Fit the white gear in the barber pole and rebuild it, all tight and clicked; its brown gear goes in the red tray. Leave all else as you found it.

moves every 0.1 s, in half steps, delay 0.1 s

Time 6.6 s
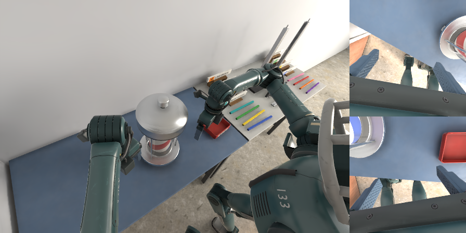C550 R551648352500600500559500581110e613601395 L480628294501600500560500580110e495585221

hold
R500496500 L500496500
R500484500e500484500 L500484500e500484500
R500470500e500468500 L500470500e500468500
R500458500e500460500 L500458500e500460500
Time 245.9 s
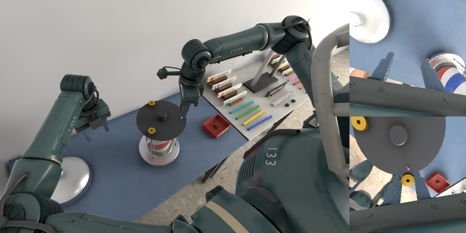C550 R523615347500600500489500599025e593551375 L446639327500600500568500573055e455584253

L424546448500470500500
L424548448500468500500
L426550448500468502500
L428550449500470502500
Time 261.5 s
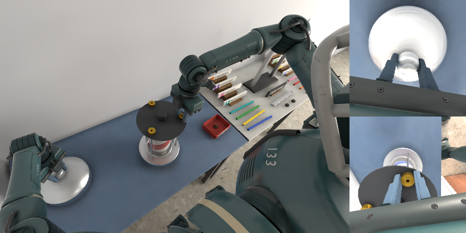C550 R524626347500600500543500410025e591549372 L414673306500600500526500597038e456595248

R496498499500618502500
R496498499500618502500
R496498499500616502500e497470478
R496498499500616502500
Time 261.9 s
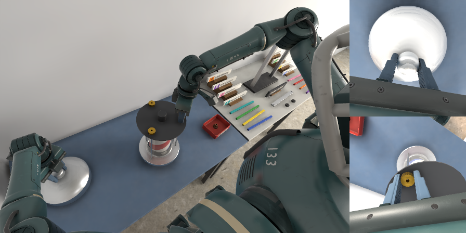C550 R524626347501600500457500410025e590543368 L414673306500600500526500597038e456595248

R496498499500618502500
R496498499499618502500e493466471
R496498499499618502500
R496498499500616502500
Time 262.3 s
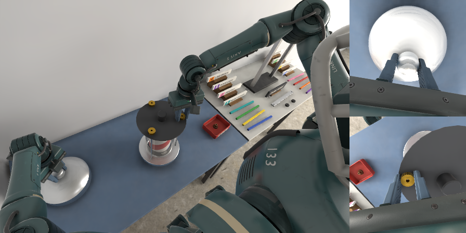C550 R524626348500600500402500478025e589536362 L414673306500600500526500597038e456596248

R496500499500616502500
R496500499500618502500
R496500499500600502500
R496498499500552502500
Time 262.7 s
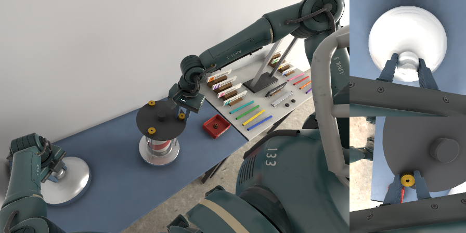C550 R524626348501600500418500558025e586530355 L414673306500600500526500597038e456596248

R496498499500514502500
hold
hold
R498500500500500500500
hold
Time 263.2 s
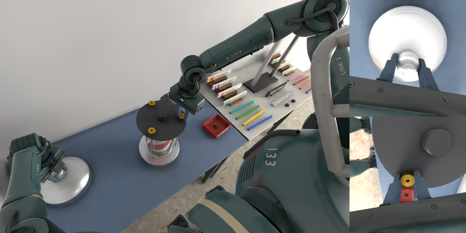C550 R524626348501600500423500564025e586529354 L414673306500600500526500597038e456596248

hold
hold
R498500500500498500510
R498500500500498500508
hold
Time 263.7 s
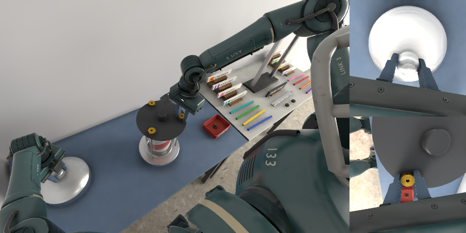C550 R524626348500600500423500563033e586529354 L414673306500600500526500597038e456596248

hold
R500502500500488500500
R500500498500446500500
R498500499500404500500
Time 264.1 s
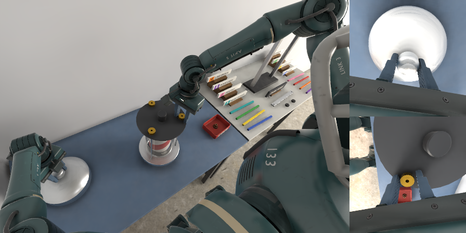C550 R524626348500600500412500548033e587530356 L414673306500600500526500597038e456596248

R498500500500386500500
R500500500500382500500
R500500500501382498500
R500500500501382498500
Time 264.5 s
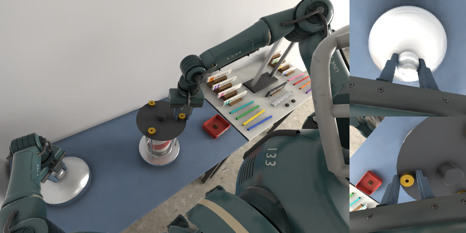C550 R524626347500600500407500463033e589538364 L414673306500600500526500597038e456596248

R498500500500384500500
R500502500500384500500e507526523
R500502500500382500500
R500500500500382500500
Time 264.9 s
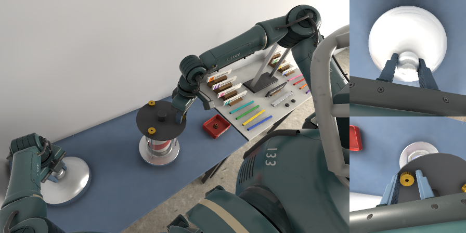C550 R524626347500600500471500404033e591544370 L414673306500600500526500597038e456595248

R500500502501384498500
R500500500501382498500e501524512
R498500500500382500500
R498500500500384500500
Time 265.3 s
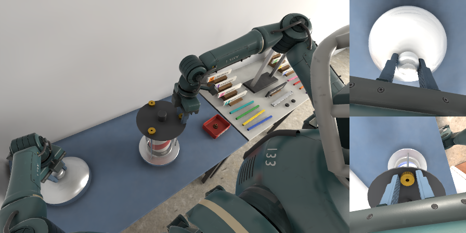C550 R524626347500600500557500418033e591550373 L414673306500600500526500597038e456596248

R500502500500382500500e500522510
R500502500500382498500
R500500500501382498500
R499500502500384500500
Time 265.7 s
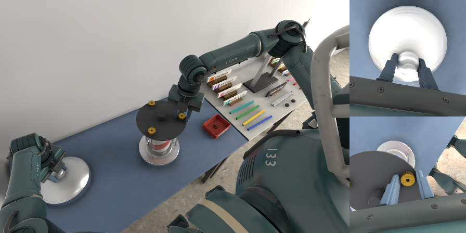C550 R524626347500600500598500482033e592554375 L414673306500600500526500597038e456596248

R500502500500384500500e501516506
R500502500500394500487
R498500499500436500500
R498500500
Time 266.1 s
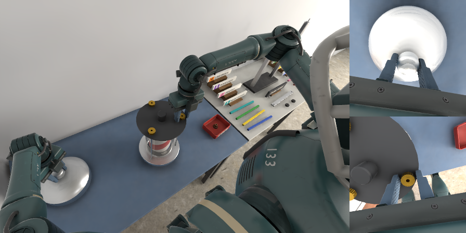C550 R524626347499600500580501560033e592559377 L414673306500600500526500597038e456596248

hold
hold
hold
hold
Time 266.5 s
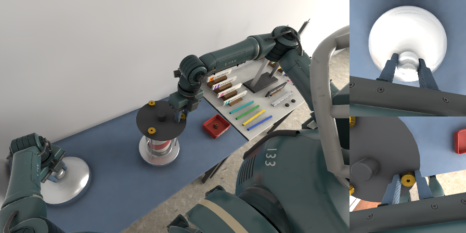C550 R524626347500600500580500561025e592559377 L414673306500600500526500597038e456596248

R498500500500498500500
R498500500500510500500
R498500500500552500494
R498500499500592500500
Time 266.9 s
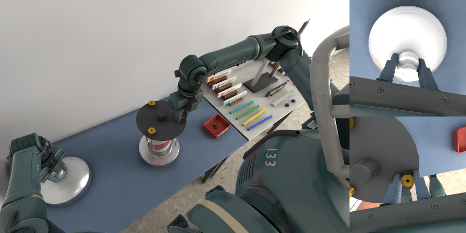C550 R524626348500600500589500546025e592558377 L414673306500600500526500597038e456596248

R498500499500608500500e498478492
R498500499500612500500
R498500499500612500500
R498500499499612502500
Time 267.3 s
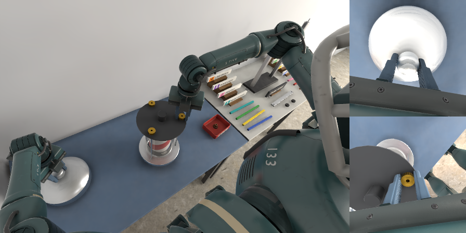C550 R524626348500600500594500465025e591554375 L414673306500600500526500597038e456595248

R498500499500612502500e499474488
R498500499500614502500
R496500499500612502500
R496500499499612502500e496474484
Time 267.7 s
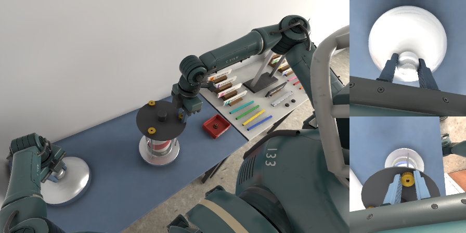C550 R524626347500600500535500406024e591549372 L414673306500600500526500597038e456596248

R498500499499612502500
R498500499500612502500
R498500499500612500500
R498500499500612500500
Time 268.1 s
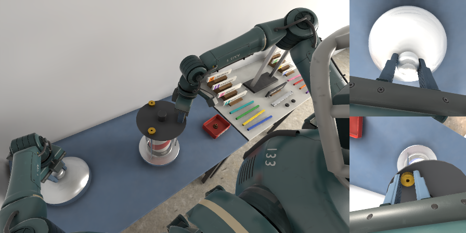C550 R524626348500600500452500412024e590543369 L414673306500600500526500597038e456596248

R498500499500612500500e494466475
R496500499500608502500
R496500499500592502500
R496500499499576502500
